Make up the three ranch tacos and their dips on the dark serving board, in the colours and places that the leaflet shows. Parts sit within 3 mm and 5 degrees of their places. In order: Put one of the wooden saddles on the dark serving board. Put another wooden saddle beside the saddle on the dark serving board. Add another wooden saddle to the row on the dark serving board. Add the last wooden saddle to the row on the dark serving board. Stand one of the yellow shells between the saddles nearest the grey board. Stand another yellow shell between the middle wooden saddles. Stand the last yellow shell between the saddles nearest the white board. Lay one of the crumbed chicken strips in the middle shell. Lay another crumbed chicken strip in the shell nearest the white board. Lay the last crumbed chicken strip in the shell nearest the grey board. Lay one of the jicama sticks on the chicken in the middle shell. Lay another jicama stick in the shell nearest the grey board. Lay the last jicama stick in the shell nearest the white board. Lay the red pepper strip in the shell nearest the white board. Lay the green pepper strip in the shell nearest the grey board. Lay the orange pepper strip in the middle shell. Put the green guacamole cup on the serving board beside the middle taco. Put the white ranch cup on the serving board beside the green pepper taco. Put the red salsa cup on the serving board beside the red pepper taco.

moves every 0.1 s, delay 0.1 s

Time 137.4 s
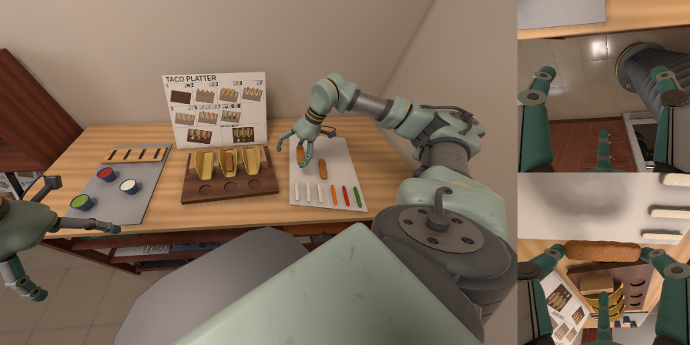C550 R534615368474597502446487417108t500432647i553534647m453527647e607564327 L401598276500600500587500549142t500582647i571459647m429459647e362544218 E471550

R440489504500492500500
R437495504500493500500
R437497503500493500500
R438498503501493500500
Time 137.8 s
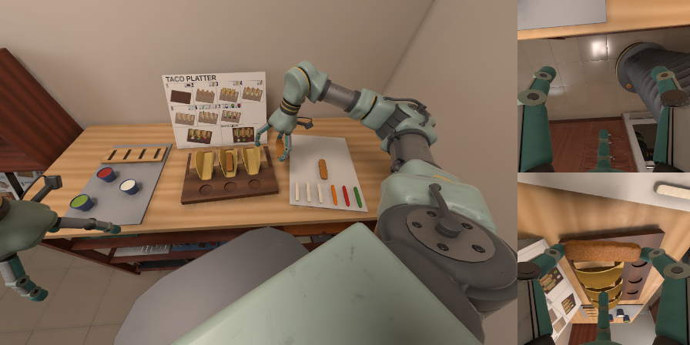C551 R511609370474597498455487411108t500432647i553534647m453527647e591566338 L401598276500600500587500549142t500582647i571459647m429459647e362544218 E471550

R441498503501493500500
R447501503501494501500
R462508502500496501500
R477515501
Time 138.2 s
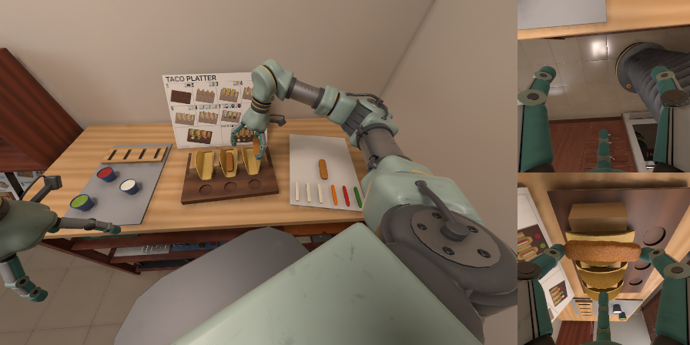C551 R490610371474597497463487408108t500432647i553534647m453527647e572567346 L402598276500600500587500549142t500582647i571459647m429459647e362543218 E471550

R491520499500499500500
R498519499
R501516499
R501512499
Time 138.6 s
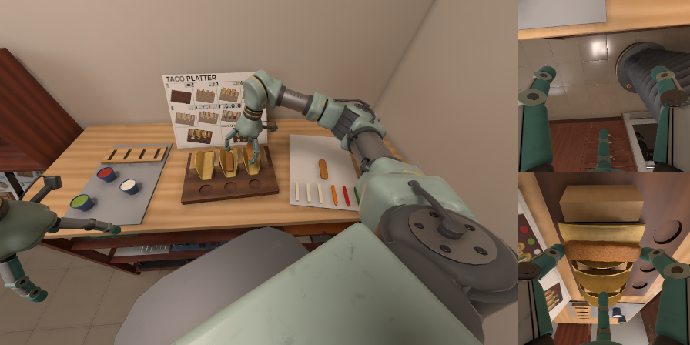C551 R486617371474597496464487408108t500432647i553534647m453527647e566570347 L402598276500600500587500549142t500582647i571459647m429459647e362543218 E471550

hold
R500502499
hold
R501499499
hold
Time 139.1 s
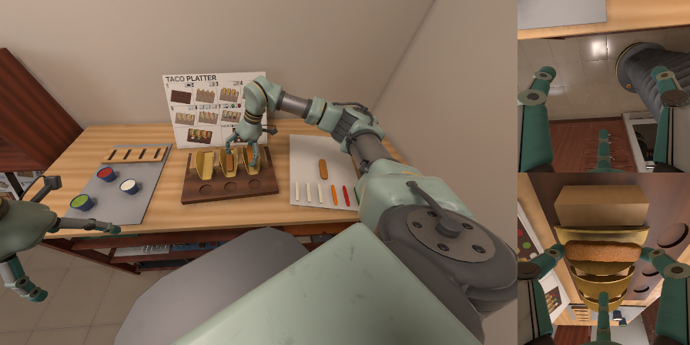C551 R486620371474597496464487408108t500432647i553534647m453527647e566572347 L402598276500600500587500549142t500582647i571459647m429459647e362543218 E471550

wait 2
R501500499t500503501i498494501m499501500
R500505499501498500500
R500510499501497500500i498495501
R500514499501497500500t500503500i497497500m499501500
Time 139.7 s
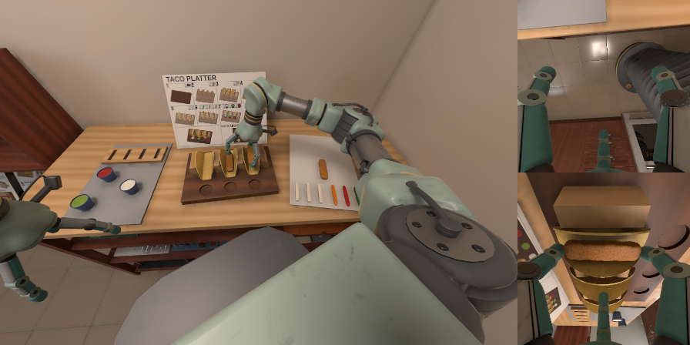C551 R486621371474597496466487407110t500431647i555533647m452527647e566573346 L402598276500600500587500549142t500582647i571459647m429459647e362543218 E471550

R501514499500498500500
R501512498m499501500
R501507499t500502500i499498500
Rt500500501i500499500m500499500
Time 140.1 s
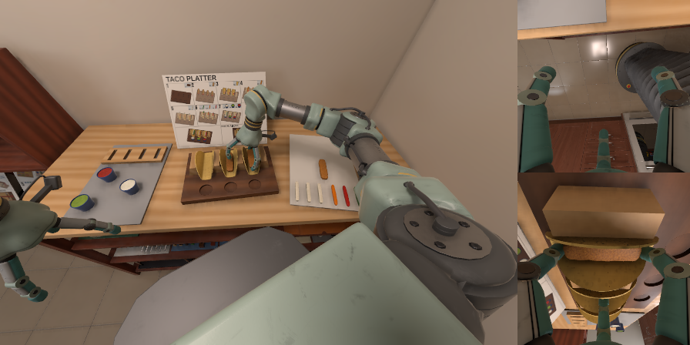C551 R486626371475597496468487406110t500431646i554533646m451528647e566575346 L402598276500600500587500549142t500582647i571459647m429459647e362544218 E471550

R501500499t500499500i501500500m499500500
Rt500498500i502501500m498501500
Rt500497500i504502501m497502500
Rt500495500i506503501m492505500
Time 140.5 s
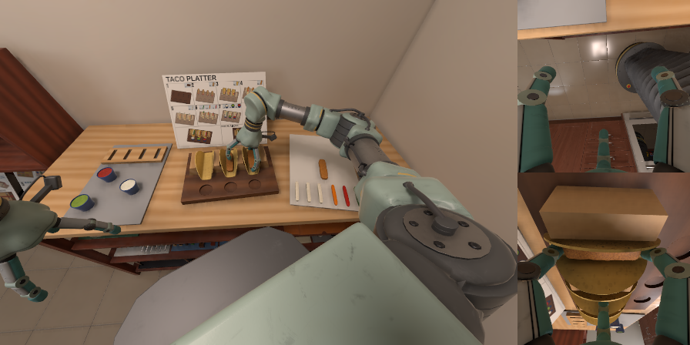C551 R486627371474597496468487406114t500429646i556534646m450528647e566576346 L402598276500600500587500549142t500582647i571459647m429459647e362543218 E471550

Rt500497500i506502500m489507500
Rt500501500i502500500
hold
Ri500499500m498501499
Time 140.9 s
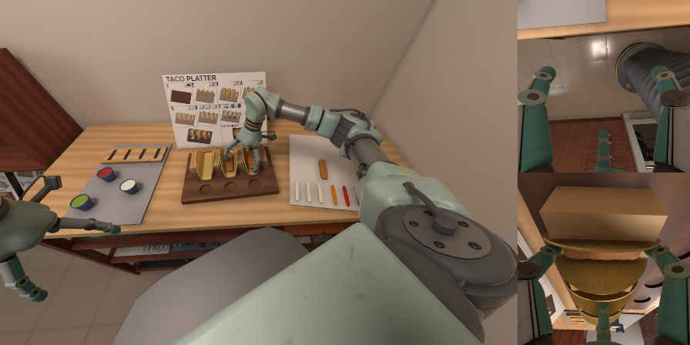C551 R486627371475597496468487406127t500427647i562536647m439535647e566576346 L402598276500600500587500549142t500582647i571459647m429459647e362543218 E471550

Rt500501500
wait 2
R500496499
R500489499
R502476499i501500500m499501500
R505459501500501500500
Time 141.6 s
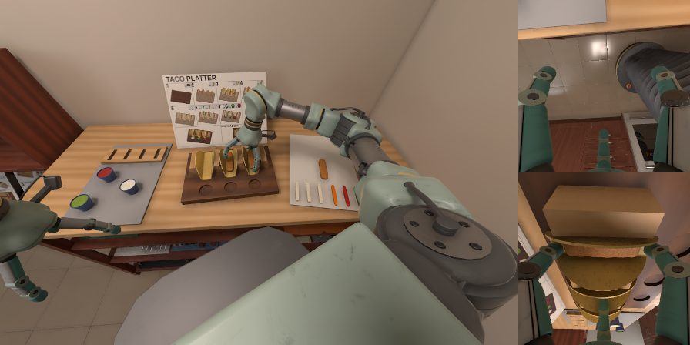C551 R486625371475597496468487406127t500428647i562536647m439536646e566575346 L402598276500600500587500549142t500582647i571459647m429459647e362544218 E471550

R513448505500503500500
R524445510500504500500
R537451514500505500500
R549461517500505500500
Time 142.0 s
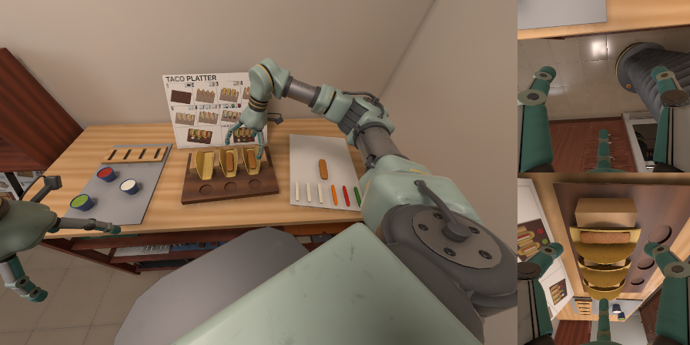C551 R492607374474597497464487407129t500428647i563536647m438536646e569566347 L402598276500600500587500549142t500582647i571459647m429459647e362544218 E471550

R557472517500506500500
R562482514500506500500
R565489508500505500500
R566495500500505500500
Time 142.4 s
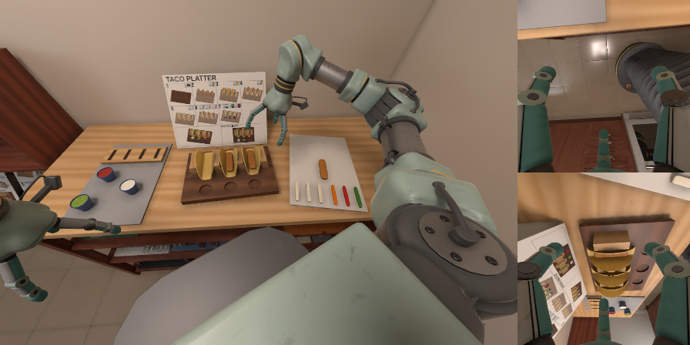C551 R513598380474597499458488410129t500428647i563536647m438536646e583559343 L402598276500600500587500549142t500582647i571459647m429459647e362544218 E471550

R565500492500505500500
R563506484500506500500
R561512478500506500500
R558519474500506500500
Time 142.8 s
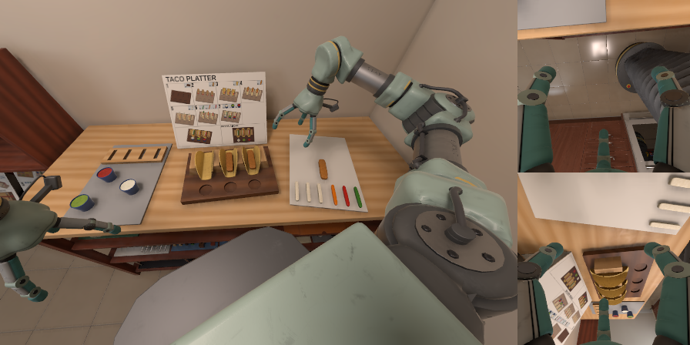C551 R536599377474596501452487413129t500428647i563536647m438536646e601557333 L401598276500600500587500549142t500582647i571459647m429459647e362544218 E471550

R552527473499505500500
R544537475499505500500
R534544479500505499500
R522546485500504499500
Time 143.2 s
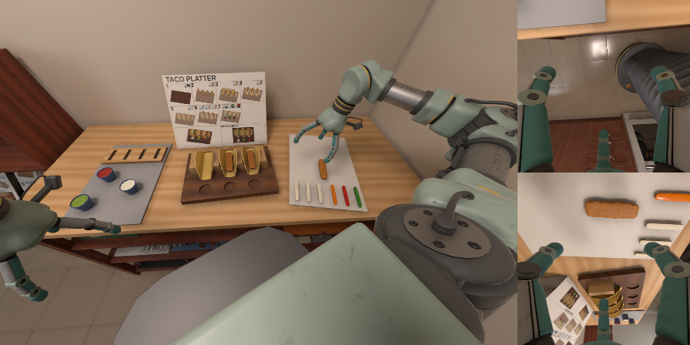C550 R555610369474596502446487417129t500428647i563536647m438536646e617556318 L401598276500600500587500549142t500582647i571459647m429459647e361544218 E471550

R512540491500503500500
R505529496
R502517498
R500507499
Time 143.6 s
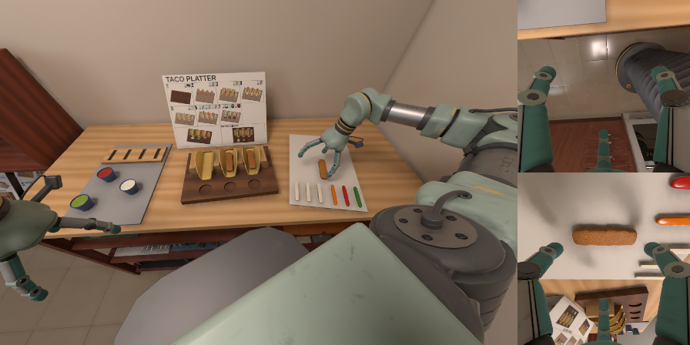C550 R559624366474596503443487419129t500428647i563536647m438536646e621556312 L401598276500600500587500549142t500582647i571459647m429459647e362544218 E471550

R499502499
hold
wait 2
R500500498t500499500i501501500m499500500
R500505497
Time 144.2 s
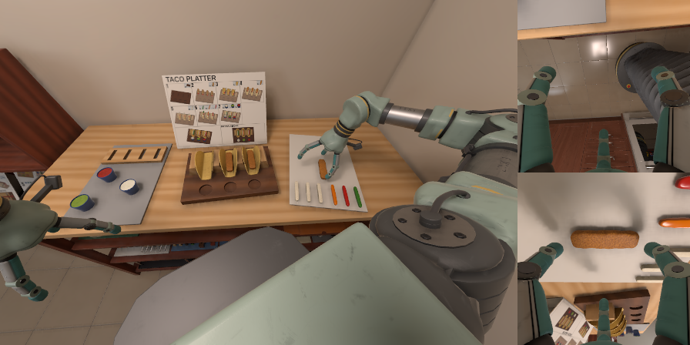C550 R559626366474596503443487419129t500428647i563536647m438536646e621556312 L401598276500600500587500549142t500582647i571459647m429459647e362544218 E471550

R500510497500500499500t500499500
R500513497
R500513498
R500510499
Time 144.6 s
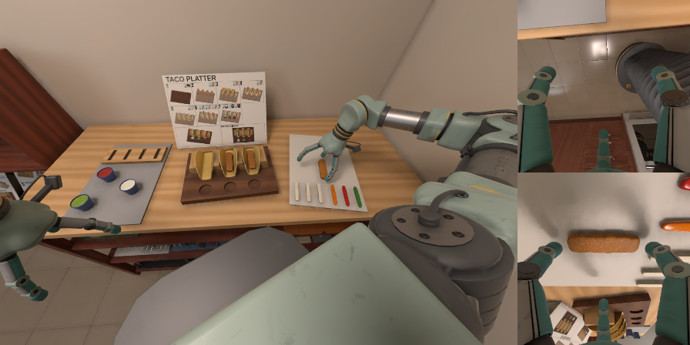C550 R559629366475597503443487419131t500427646i564537647m437536646e621557313 L401598276500600500587500549142t500582647i571459647m429459647e362544218 E471550

R500506499t500508500i495497500m506496500
Rt500513500i490494500m511494500
R499500499500500500500i490494500m511494500
Rt500503500i498499500m505497500
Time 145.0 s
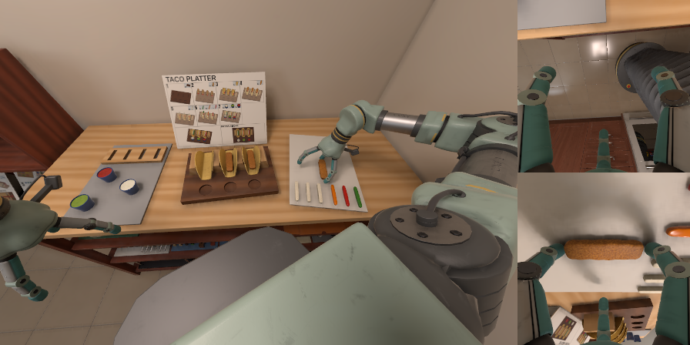C550 R559632365475597503443487419121t500433647i561536646m442533646e621558313 L401598276500600500587500549142t500582647i571459647m429459647e362544218 E471550

Rt500495501i498498501
Rt500499501i494495502m504498501
R500499498
Rt500504500i492494501m506497500
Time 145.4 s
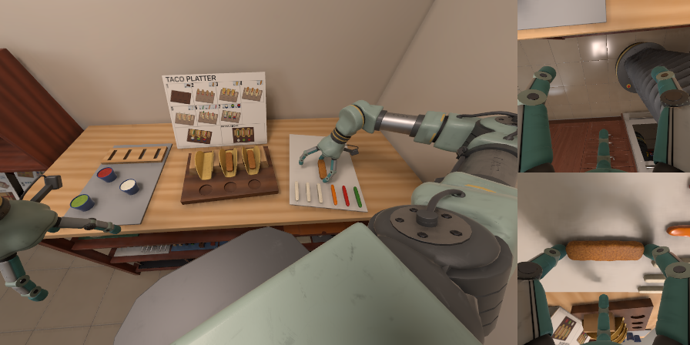C550 R559632366475597503443487419115t500433647i559535647m448530647e620558314 L401598276500600500587500549142t500582647i571459647m429459647e362544219 E471550

Ri492494501m505497500
Rt500505500i492494501
hold
hold
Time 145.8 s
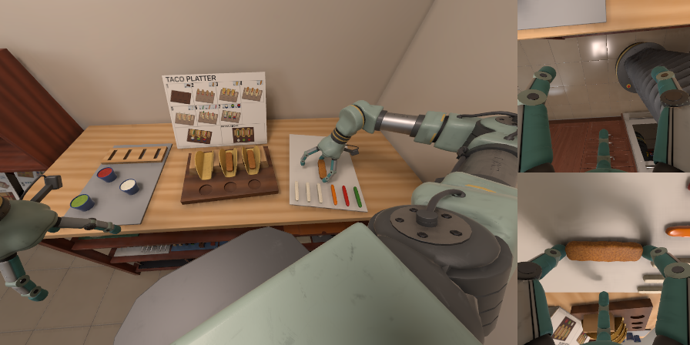C550 R559632365475597502443487419108t500434647i557535647m454527647e620558313 L401598276500600500587500549142t500582647i571459647m429459647e362544218 E471550

R500497499
R500492499
R499484499
R496473499
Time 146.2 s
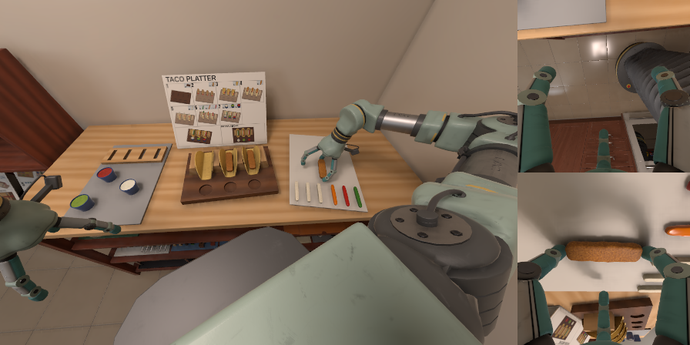C550 R559631365475597503443487419107t500434647i556535647m454526647e621558313 L401598276500600500587500549142t500582647i571459647m429459647e362544218 E471550

R489464499500499500500i496494501
R476457499500498500500t500504501
R462456499500497500500
R450462500500496500500
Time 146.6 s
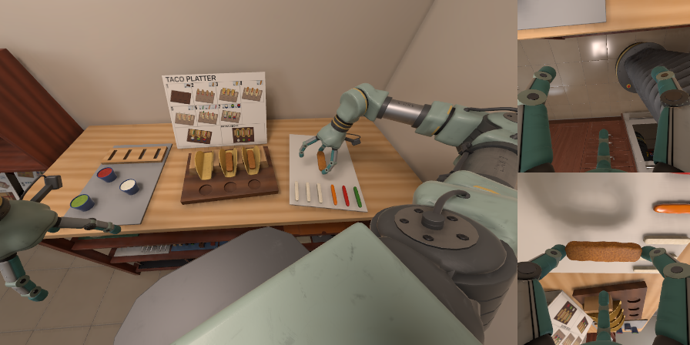C550 R554618366474597502444487418107t500433647i556534647m454526647e620557314 L401598276500600500587500549142t500582647i571459647m429459647e361544219 E471550

R443470500500496500500
R438478499500496500500
R436483499500496500500
R436488499500496500500
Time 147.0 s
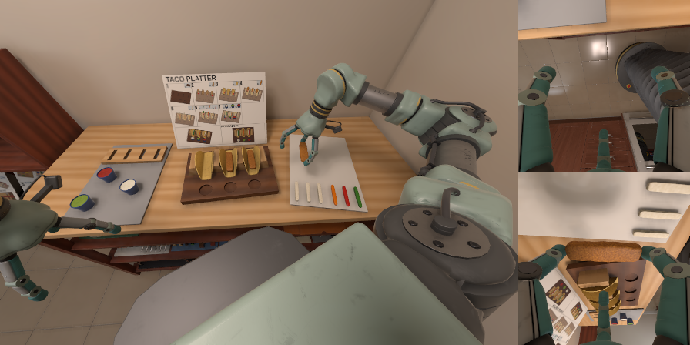C551 R533608366475597501448487415107t500433647i556534647m454526647e609561326 L401598276500600500587500549142t500582647i571459647m429459647e362544218 E471550

R436491500500497501500
R435494499500497501500
R435495499500496500500
R435497499501496500500
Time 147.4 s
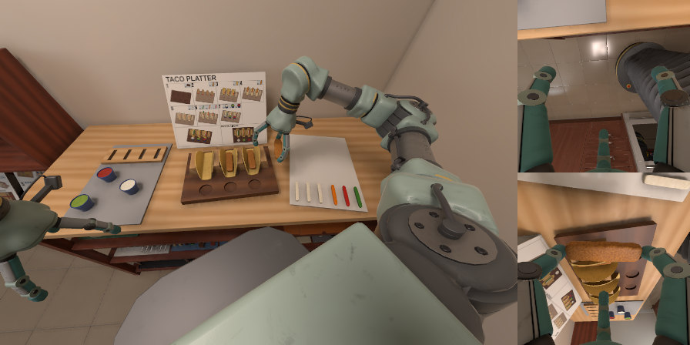C551 R509606366474597499452487413107t500433647i556534647m454526647e591564339 L401598276500600500587500549142t500582647i571459647m429459647e362543218 E471550

R435498500501496500500
R435498500501497501500
R435498499500496501500
R436498499501496501500
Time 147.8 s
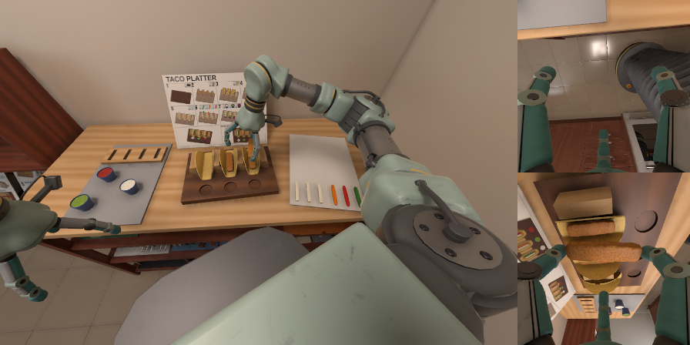C551 R488605366474597499456487411107t500433647i556534647m454526647e569565347 L402598276500600500587500549142t500582647i571459647m429459647e362543218 E471550

R436499499501496500500
R436498500501497500500
R437500500500497500500
R439504500500497501500
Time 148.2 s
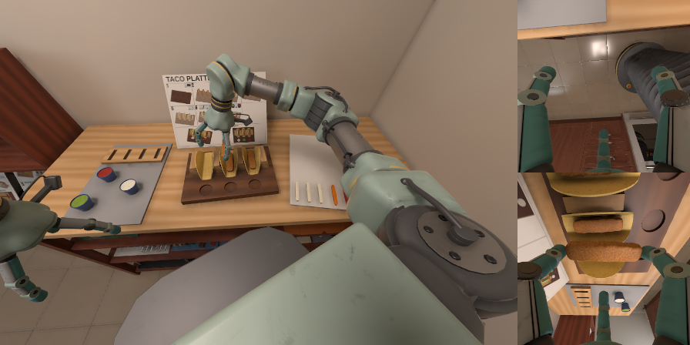C551 R461605366475597497461487409107t500433647i556534647m454526647e546564350 L402598276500600500587500549142t500582647i571459647m429459647e362543218 E471550

R447511499501497501500
R462517499501498501500
R479521499
R492523500i496494500
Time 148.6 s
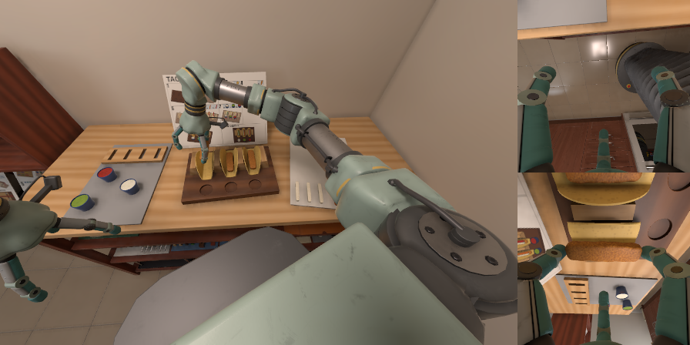C551 R443610366474597496464487408107t500433647i556534647m454526647e526564347 L402598276500600500587500549142t500582647i571459647m429459647e363543218 E471550

R499521500
R501517499
R501512499
R501506499
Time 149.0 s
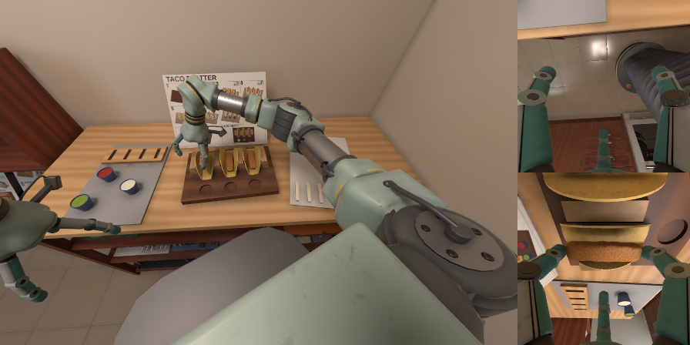C551 R441618366474597497464487408107t500433647i556534646m454526647e524569346 L402598276500600500587500549142t500582647i571459647m429459647e362543218 E471550

hold
R502500499
hold
hold
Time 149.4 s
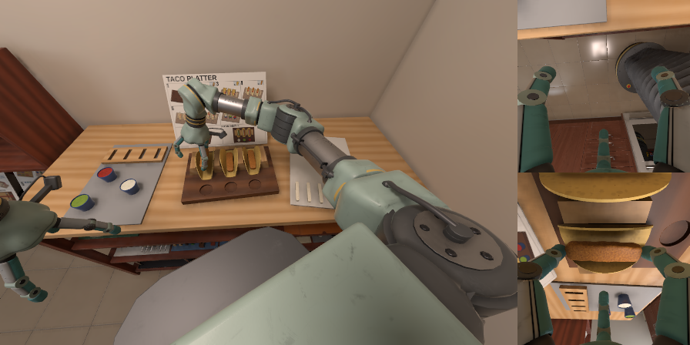C551 R441619366474597497464487408107t500433647i556534646m454526647e524570346 L402598276500600500587500549142t500582647i571459647m429459647e362543218 E471550

hold
R502500499500499500500t500503500i497494501m499501500
R503505498500498500500i497495501
R504511498500497500500i498496501m498501500
R504515498500497500500t500503500
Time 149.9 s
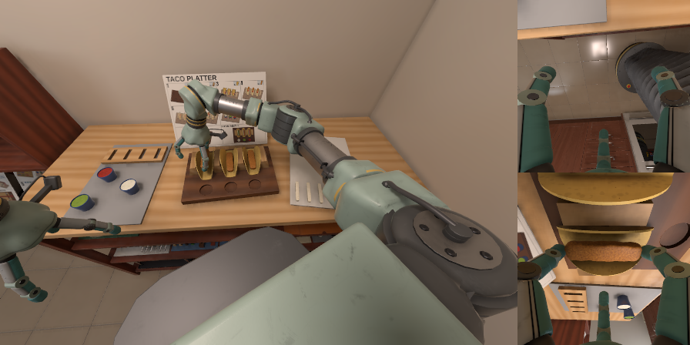C551 R442621366474597496465487407109t500433647i557533647m454527647e524570346 L402598276500600500587500549142t500582647i571459647m429459647e362543218 E471550

R503515498
R502512498500499500500
R501508499t500502500i498498500
Rt500501500i500499500
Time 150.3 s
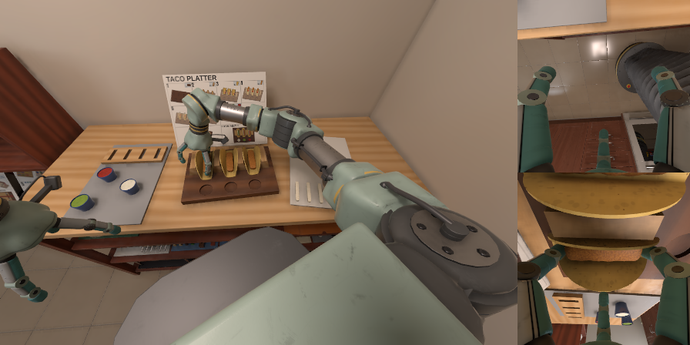C551 R442626365474597496467487406110t500433646i557534647m453527647e524574345 L402598276500600500587500549142t500582647i571459647m429459647e362543218 E471550

Rt500499500i501501500m499501500
Rt500497500i502501500m498501500
Rt500496500i503502500m496502500
Rt500495500i505503500m492505500
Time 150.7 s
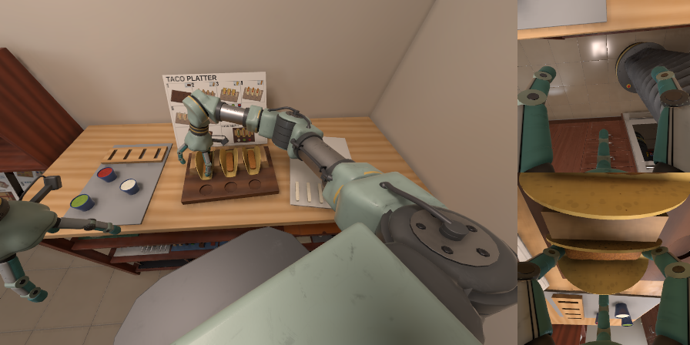C551 R442627366474597496468487406114t500430646i559535647m452528647e524574345 L402598276500600500587500549142t500582647i571459647m429459647e362543218 E471550

Ri506503500m487507500
Rt500499500i502501500
Rt500501500i499498500
Ri498498500
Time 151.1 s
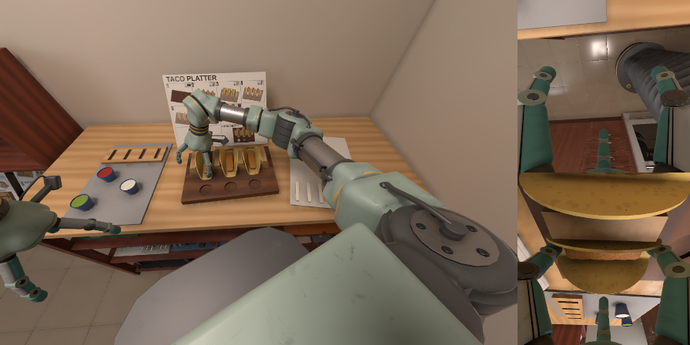C551 R442627366474597496468487406129t500427646i564538647m439535647e524574345 L402598276500600500587500549142t500582647i571459647m429459647e362543218 E471550

Rt500501500
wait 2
R502496499
R502489499
R504476500t500507500i494497500m504498499
R508459500500501500500t500507501i499499500m500501500
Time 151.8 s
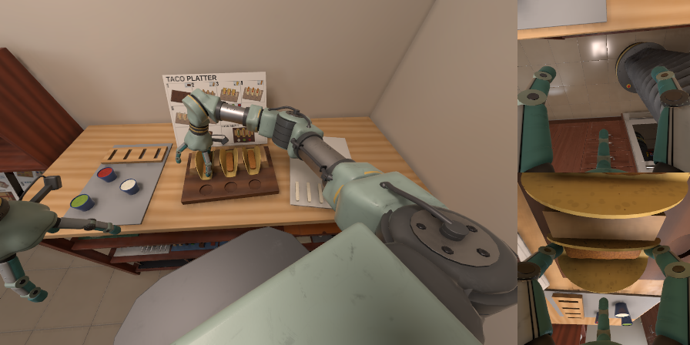C551 R442626365474597496468487406127t500428646i562536647m438535647e524574345 L402598276500600500587500549142t500582647i571459647m429459647e362543218 E471550

R516449501500502500500t500502501i498499501m501500500
R530447502500503500500t500502500i496497500m504498500
R544454503500504500500i496498500
R556463503500505500500m503498500
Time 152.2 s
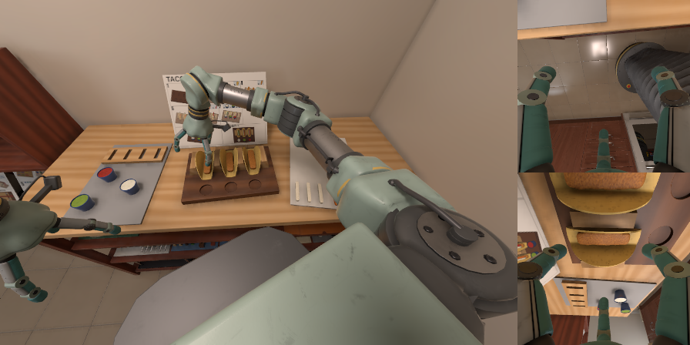C551 R447610366474597496466487407120t500433647i559534647m441535647e530564348 L402598276500600500587500549142t500582647i571459647m429459647e363543218 E471550

R562473502499505500500t500502500i496498500m503498500
R566481499499504500500t500502500i497498500m503498500
R567487496499504500500t500503500
R567492491500504500500t500500501i499499500
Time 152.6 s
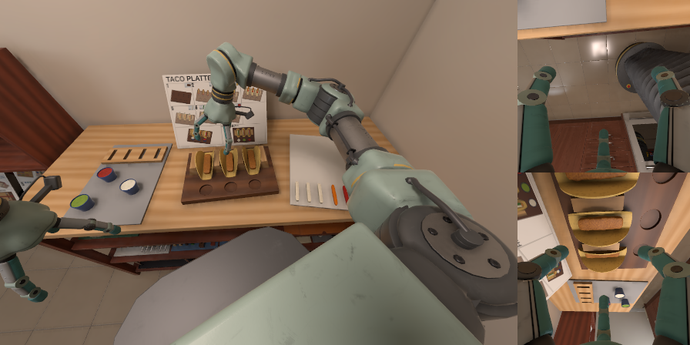C551 R468599367474596498460487409110t500436647i554531647m445532647e550559350 L402598276500600500587500549142t500582647i571459647m429459647e362544218 E471550

R566496486500504499500t500501500i498499500m502499500
R565498482499504499500t500499500i499500500m501500500
R564500478499504499500t500502500i498499500m502499500
R562503474499504500500i501500500m500500499
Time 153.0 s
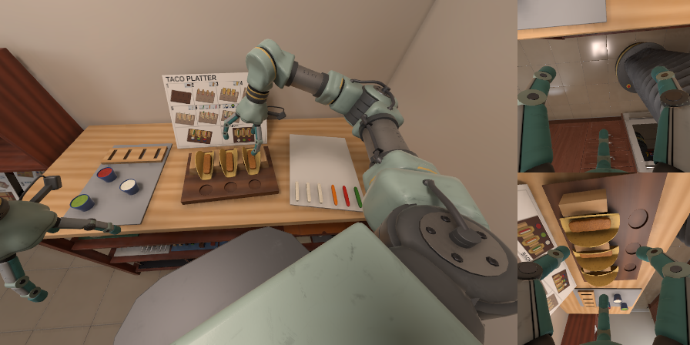C551 R493597363474597500455488412107t500437647i552530647m447531647e574559346 L402598276500600500587500549142t500582647i571459647m429459647e362544218 E471550

R561506471500504500500t500502500i501500500m499500500
R559509469500504500500m499500500
R557513467500504499500
R554519466499504499500
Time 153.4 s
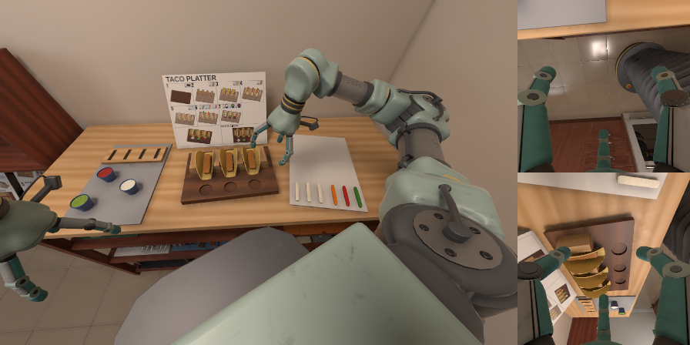C551 R515599354474596501450488414106t500439647i553530647m447531647e597560336 L402598276500600500587500549142t500582647i571459647m429459647e362544218 E471550

R551526467499504500500
R545535470499505500500
R537541475499504500500
R525543482500503500500
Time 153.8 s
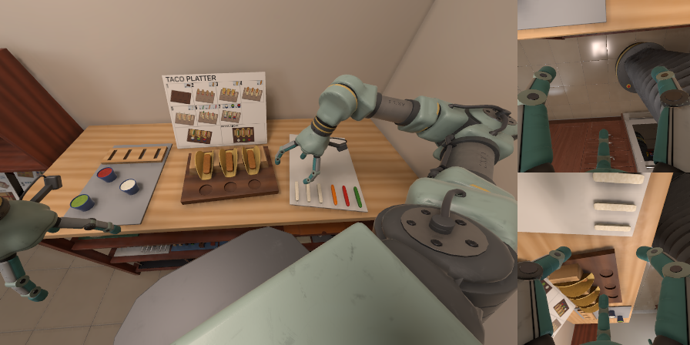C550 R534609342474597502445487417106t500439647i553530647m447531647e616558319 L401598276500600500587500549142t500582647i571459647m429459647e362544218 E471550

R514539489500502500500
R506529495
R502518498
R500508499
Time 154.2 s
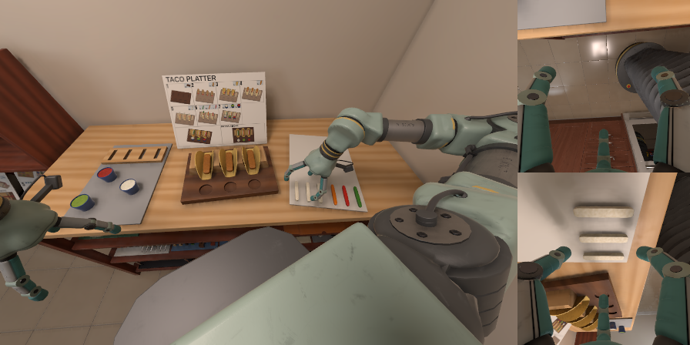C550 R541623338474597503443487419106t500439647i553530647m447530647e622556312 L401598276500600500587500549142t500582647i571459647m429459647e361544219 E471550

hold
hold
hold
R500499499
hold
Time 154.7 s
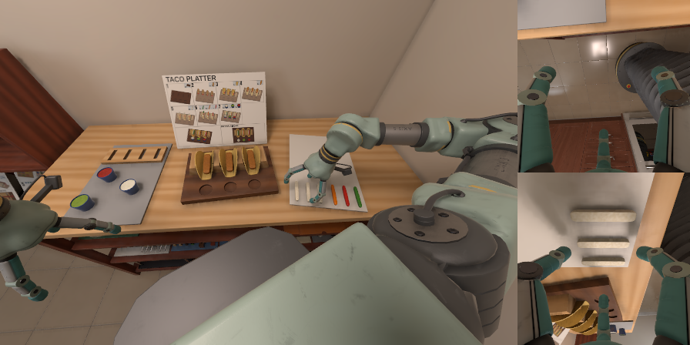C550 R541626338474597503443487419106t500439647i553530647m447530647e621557312 L401598276500600500587500549142t500582647i571459647m429459647e362544218 E471550

hold
Rt500499500i501501500m499501500
R500503499
R499508499500500499500
R499513499
R499514500
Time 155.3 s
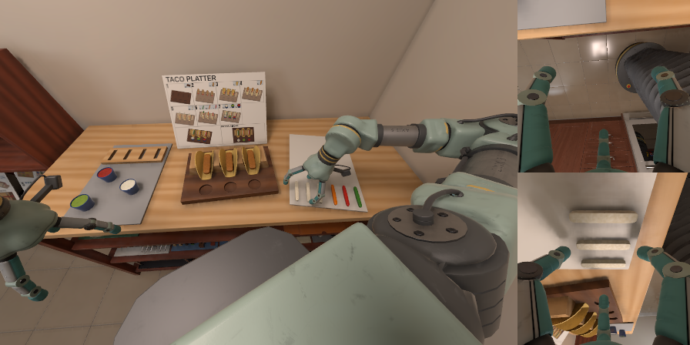C550 R541628338475597503443487419108t500438647i554531647m446531647e621558313 L401598276500600500587500549142t500582647i571459647m429459647e362544219 E471550

R500512500500501500500
R500509499t500503500i498499500m502499500
Rt500511500i491495500m509494500
R500502498t500512500i490494500m510494500
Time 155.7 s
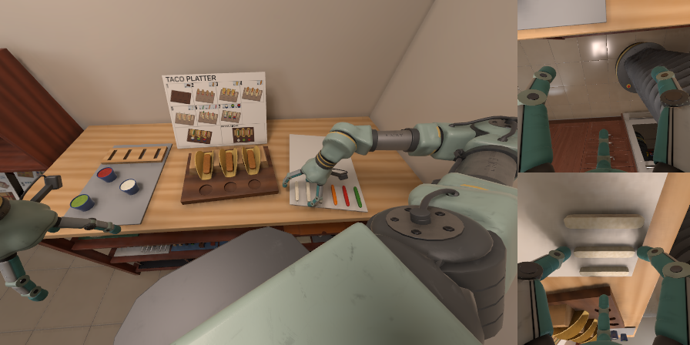C550 R540632338475597503442487419106t500440647i553531647m447531647e620559314 L401598276500600500587500549142t500582647i571459647m429459647e362544218 E471550

Ri489494500m510494500
Rt500496500i497498500m501500500
Rt500497500i496497501m501500500
Rm499501500
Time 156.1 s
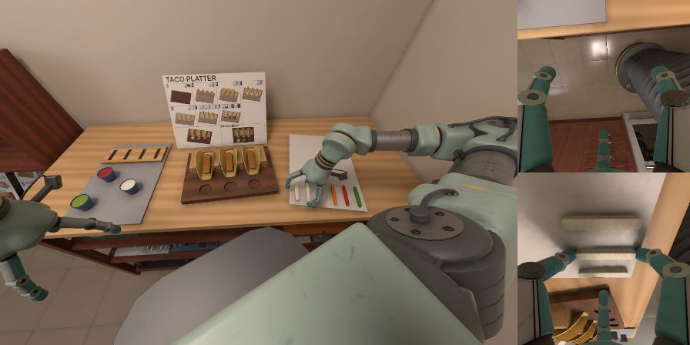C550 R541633338475597502442487419093t500446647i550530646m456525647e620560314 L401598276500600500587500549142t500582647i571459647m429459647e362544219 E471550

R500500500t500502500i493495500m503498500
hold
Rm503498500
Rt500503500i494495500m502499500
